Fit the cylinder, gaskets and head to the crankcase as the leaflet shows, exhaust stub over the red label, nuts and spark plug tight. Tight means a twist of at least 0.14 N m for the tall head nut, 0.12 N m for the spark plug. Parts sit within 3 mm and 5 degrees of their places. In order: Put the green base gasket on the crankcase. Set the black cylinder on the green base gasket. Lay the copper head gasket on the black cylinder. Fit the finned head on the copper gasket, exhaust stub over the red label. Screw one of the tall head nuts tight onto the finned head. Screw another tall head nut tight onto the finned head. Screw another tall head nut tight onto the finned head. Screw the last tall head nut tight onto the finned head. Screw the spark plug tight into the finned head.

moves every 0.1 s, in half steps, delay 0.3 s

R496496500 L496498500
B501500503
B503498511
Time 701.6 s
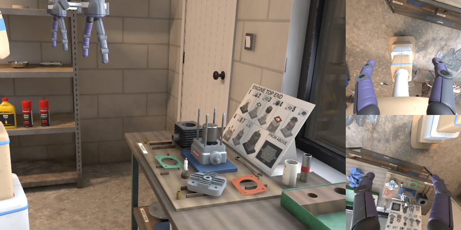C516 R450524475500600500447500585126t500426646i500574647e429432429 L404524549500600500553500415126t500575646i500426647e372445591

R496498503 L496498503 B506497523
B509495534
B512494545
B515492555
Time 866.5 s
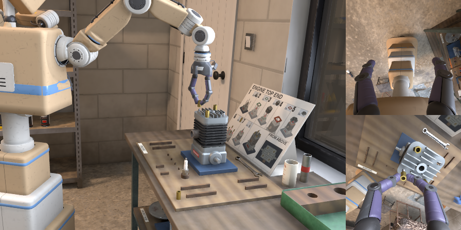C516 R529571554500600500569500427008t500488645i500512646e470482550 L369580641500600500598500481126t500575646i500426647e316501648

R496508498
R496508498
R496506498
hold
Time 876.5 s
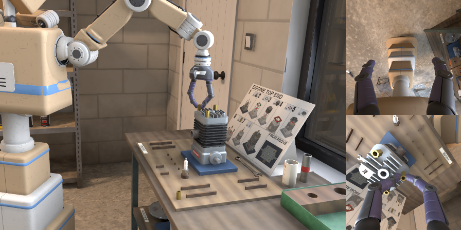C516 R529574554500600501421500561008t500488646i500512646e470481554 L369580641500600500598500481126t500575646i500426647e316501648

R496496498500622500500
R496496498499624502500
R496496498499622502500e512520491
R496496498500624500500
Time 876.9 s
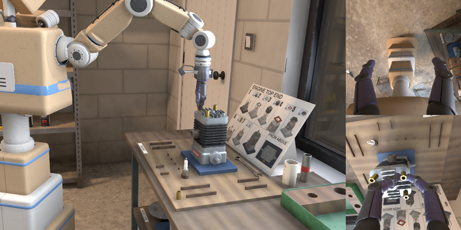C516 R529574554500600501496499600008t500488646i500512646e471484548 L369580641500600500598500481126t500575646i500426647e316501648

R496496498500624500500
R496496498500624500500
R496496498500624500500
R496496498500624500500
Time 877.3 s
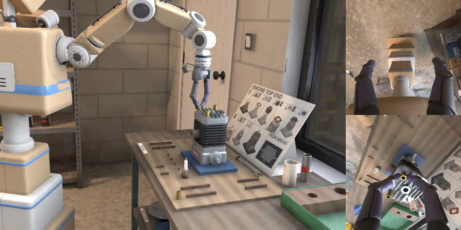C516 R529575554500600500574500567008t500488646i500512646e473488544 L369580641500600500598500481126t500575646i500426647e316501648

R496496498500616500500e513520498
R496496498500574500500
hold
hold
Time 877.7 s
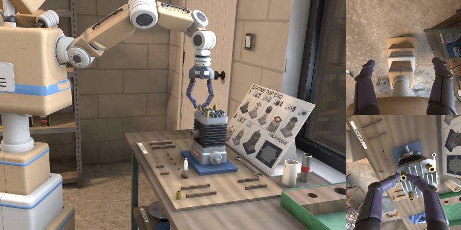C516 R529575554500600500599500484008t500488646i500512646e475493541 L369580641500600500598500481126t500575646i500426647e316501648

hold
R496496498500500500500
Rt500510496i500487495
R496494498t500503499i500495499
R496492498500492500500t500499500i500501500
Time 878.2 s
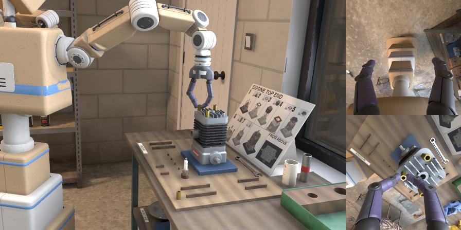C516 R529575554500600500589500454008t500488646i500512646e476494540 L369580641500600500598500481126t500575646i500426647e316501648

R496492498500452500500t500497500i500503500
R496494498500410500500t500495499i500504499
R496496498501388498500
R496496498501382498500t500497500
R496496498500380500500i500502500
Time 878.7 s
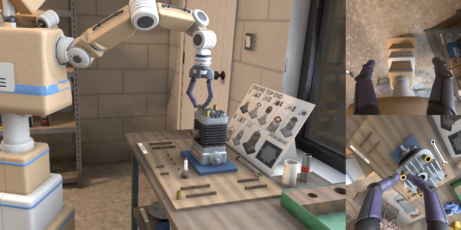C516 R529574554500600500594500465012t500486646i500514647e475493541 L369580641500600500598500481126t500575646i500426647e316501648

R498496499500382500500
R498498499500382500500
R496498498501380498500e492480523
R496496498501380498500
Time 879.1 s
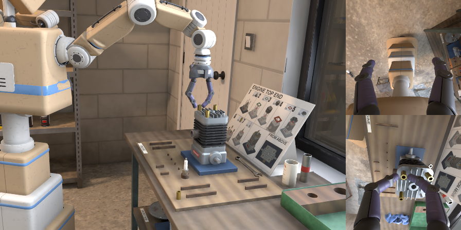C516 R529574554500600500589500545019t500481646i500517646e473489544 L369580641500600500598500481126t500575646i500426647e316501648

R496494498500382500500
R496496498500384500500
R496498498500382500500
R496498498500384500500
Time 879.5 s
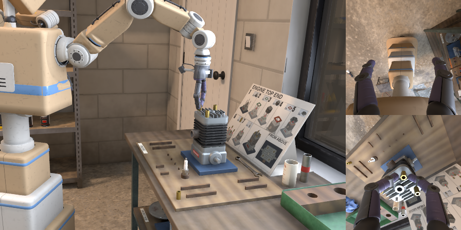C516 R529574554500600500516500599020t500481646i500518646e471484549 L369580641500600500598500481126t500575646i500426647e316502648

R496496498501384498500
R496496498503380499500
R496496498500382500500
R498496499500380500500
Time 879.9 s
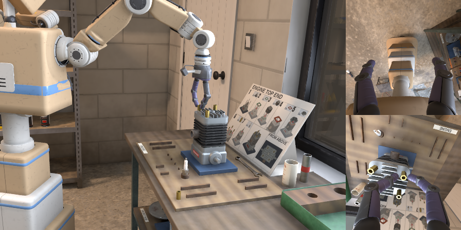C516 R529574554500600500446500584020t500481646i500518646e470482552 L369580641500600500598500481126t500575646i500426647e316502648

R498496499500384500500
R499496497501384498500
R497496496501382498500e506502531
R496498498501384498500
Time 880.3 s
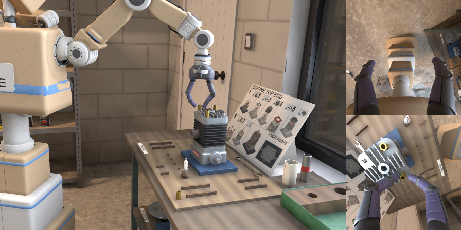C516 R529574554500600500401500515020t500481646i500518646e470481557 L369580641500600500598500481126t500575646i500426647e316502648

R496498498500380500500
R496498498502382501500
R496496498502380501500
R496496498501382498500
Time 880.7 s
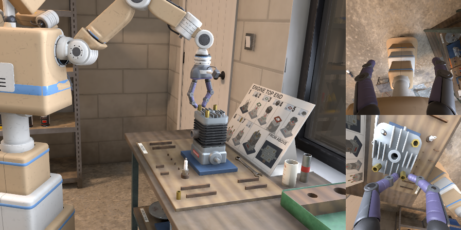C516 R529574554500600500422500437020t500481646i500518646e470480563 L369580641500600500598500481126t500575646i500426647e316501648

R496496498501382498500
R496496498500384500500
R498498499500384500500
R498498499500382500500
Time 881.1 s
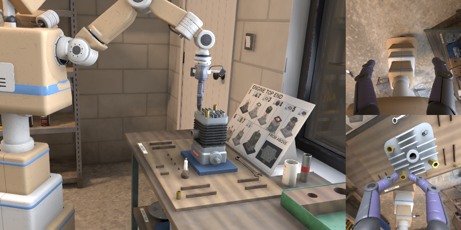C516 R529574554500600500496500400020t500481646i500518646e472482568 L369580641500600500598500481126t500575646i500426647e316501648

R496498498502390501500
R496496498502430501500
hold
hold
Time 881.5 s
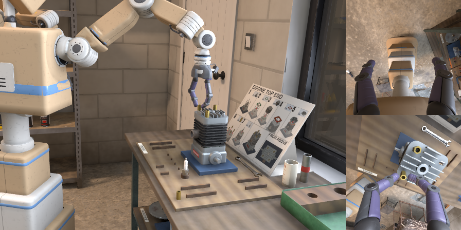C516 R529574554500600500572500431020t500481646i500518646e474485572 L369580641500600500598500481126t500575646i500426647e316501648

hold
R496498498t500505500i500496500
R497500496
Rt500505500
